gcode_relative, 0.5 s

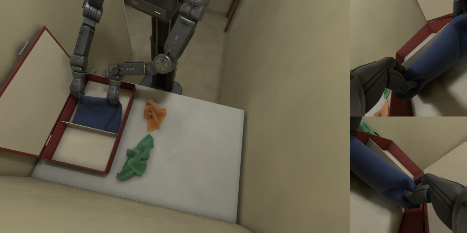R 536 -233 109, 23 6 -97, 94 26 23, 0, tips 20 48 100, 16 63 105, 0 47 107, -11 48 102, -23 50 92. L 488 -59 109, 23 6 -97, -94 -26 -24, 1, tips 17 -29 105, 18 -44 106, 3 -41 107, -11 -39 102, -24 -40 92. Base. Camera 774 389 1097, -36 -7 -93, -43 90 10

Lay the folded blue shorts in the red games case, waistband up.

T1 G91 G1 X-9.3 Y-1.8 Z-8.0 A-0.3 B1.5 C0.1 S0.5
T2 G91 G1 X-9.9 Y-1.8 Z-8.2 A-0.2 B1.2 C0.0 S0.0
